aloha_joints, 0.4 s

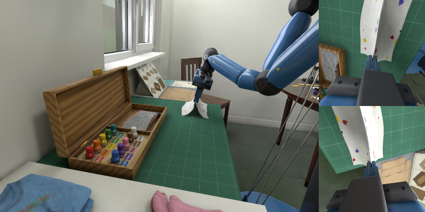R joints 23 8 109 5 -106 -112, 485 -367 89, 22 0 -98, 98 1 22, 2. L joints -47 30 76 -9 -98 -44, 485 -175 86, 21 0 -98, -98 -1 -21, 2. Torso joints 640. Base. Camera 458 857 391, 20 -92 -33, -97 -23 4
[-0.827, 0.528, 1.332, -0.155, -1.712, -0.772, 0.02, 0.401, 0.148, 1.910, 0.087, -1.856, -1.952, 0.03, 0.640, 0.000, 0.000, 0.000]

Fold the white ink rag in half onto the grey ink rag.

[-0.871, 0.485, 1.597, -0.338, -1.790, -0.821, 0.01, 0.413, 0.131, 2.139, 0.182, -1.864, -1.907, 0.00, 0.640, 0.000, 0.000, 0.000]
